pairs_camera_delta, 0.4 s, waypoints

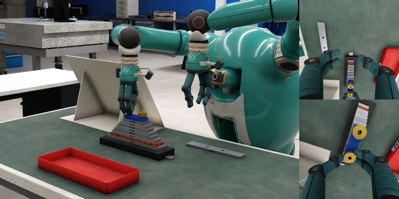R -67 28 1562, -1 98 21, -32 20 -92, 23, tips 0 -21 145, 12 19 147, -12 19 147. L 140 3 1398, -2 98 21, -65 14 -75, 42, tips 0 30 146, 12 -29 147, -12 -29 147. Base. Camera 499, 1 -98 -21

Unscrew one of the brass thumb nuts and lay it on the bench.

R: position x=+0 y=+0 z=+0 rotation rx=-0.4 ry=+38.6 rz=+8.4 grip=+9 thumb thumb_x=+0 thumb_y=-4 thumb_z=+0 index index_x=+0 index_y=+6 index_z=+0 middle middle_x=+0 middle_y=+7 middle_z=+0 | L: position x=+0 y=+0 z=+0 thumb thumb_x=+0 thumb_y=+0 thumb_z=+0 index index_x=+0 index_y=+0 index_z=+0 middle middle_x=+0 middle_y=+0 middle_z=+0 | base forward=+0 left=+0 turn_left=+0.0
